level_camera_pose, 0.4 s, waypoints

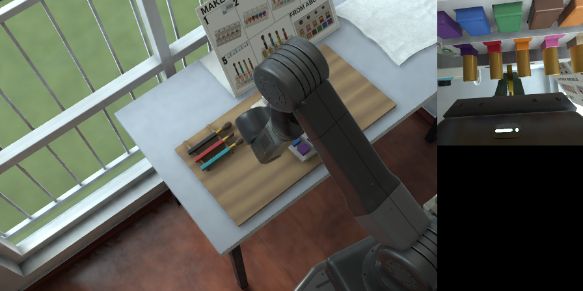R 136 1157 732, 69 50 52, -60 0 80, 11. Base. Camera 1251, -9 88 47, 99 10 0
R534789433569550552440500580011 B500500500

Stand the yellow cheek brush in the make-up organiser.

R534789433569550552440500580026
